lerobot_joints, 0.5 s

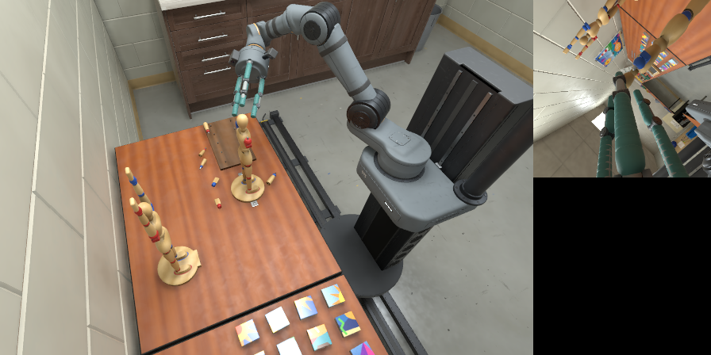R joints 73 -16 38 86 15 133 -88, 475 -247 352, 48 85 -22, -12 -19 -98, 48. Torso joints 692. Base. Camera 668 411 920, -23 -56 -79, -93 37 0
{"j1.pos": 72.9, "j2.pos": -16.1, "j3.pos": 37.6, "j4.pos": 85.7, "j5.pos": 14.7, "j6.pos": 132.5, "j7.pos": -87.9, "grip.pos": 37, "t1.pos": 691.7, "forward.pos": 0.0, "left.pos": 0.0, "turn_left.pos": 0.0}

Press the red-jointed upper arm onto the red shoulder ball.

{"j1.pos": 74.2, "j2.pos": -16.4, "j3.pos": 38.3, "j4.pos": 82.8, "j5.pos": 12.4, "j6.pos": 135.8, "j7.pos": -88.5, "grip.pos": 37, "t1.pos": 691.7, "forward.pos": 0.0, "left.pos": 0.0, "turn_left.pos": 0.0}
